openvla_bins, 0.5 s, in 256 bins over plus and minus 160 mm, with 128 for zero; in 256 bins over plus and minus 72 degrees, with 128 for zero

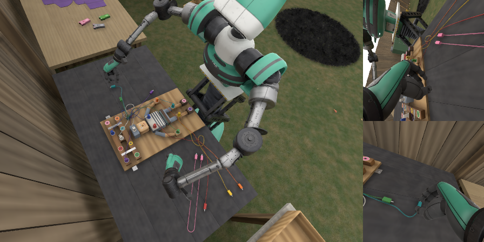R -416 -245 1074, -5 66 75, -95 21 -25, 9, tips 22 31 125, 21 64 126, 5 45 116, -9 33 67, -20 34 60. L -60 212 861, -47 17 87, -55 71 -44, 9, tips 21 -30 124, 21 -63 125, 5 -44 116, -9 -33 67, -20 -34 60. Base. Camera 928, 12 -46 -88

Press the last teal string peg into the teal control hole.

132 126 132 102 156 183 22 128 128 128 128 128 128 128 128 128 128 128 128 128 128 128 128 128 128 128 128 128 25 128 128 128 128 128 128 128 128 128 128 128 128 128 128 128 128 128 128
